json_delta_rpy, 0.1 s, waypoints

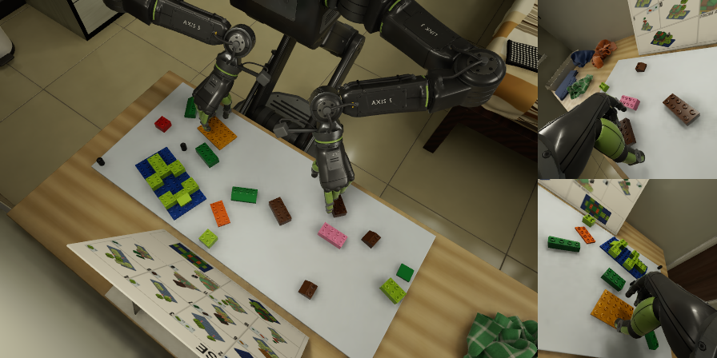R 391 46 66, 0 0 -100, 98 -19 0, 28, tips 15 17 125, 15 77 125, 6 43 74, -10 40 66, -21 39 59. L 405 379 73, 0 0 -100, -61 -79 0, 57, tips 15 2 124, 15 -96 126, 6 -44 74, -10 -40 66, -21 -39 60. Base. Camera 808 480 877, -39 -25 -89, -58 81 3

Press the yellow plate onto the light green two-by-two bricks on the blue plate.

{"right": {"position": {"x": 0.5, "y": -0.4, "z": -1.7}, "rotation": {"roll": 0.0, "pitch": -0.1, "yaw": 0.0}, "thumb": {"thumb_x": 0.0, "thumb_y": 0.3, "thumb_z": 0.0}, "index": {"index_x": 0.3, "index_y": -0.7, "index_z": 0.0}, "middle": {"middle_x": 0.0, "middle_y": 0.0, "middle_z": 0.1}, "ring": {"ring_x": -0.1, "ring_y": -0.1, "ring_z": 0.0}, "little": {"little_x": 0.4, "little_y": 0.1, "little_z": 0.0}}, "left": {"position": {"x": -6.7, "y": 18.9, "z": -6.7}, "rotation": {"roll": 0.2, "pitch": 0.0, "yaw": 0.7}, "grip": 0.60, "thumb": {"thumb_x": -0.3, "thumb_y": 0.5, "thumb_z": -0.4}, "index": {"index_x": 0.0, "index_y": -0.2, "index_z": 0.0}, "middle": {"middle_x": 0.2, "middle_y": 0.2, "middle_z": -0.7}, "ring": {"ring_x": 0.0, "ring_y": 0.1, "ring_z": -0.1}, "little": {"little_x": -0.7, "little_y": -0.1, "little_z": -0.4}}, "base": {"forward": -0.1, "left": 0.2, "turn_left": 0.0}}
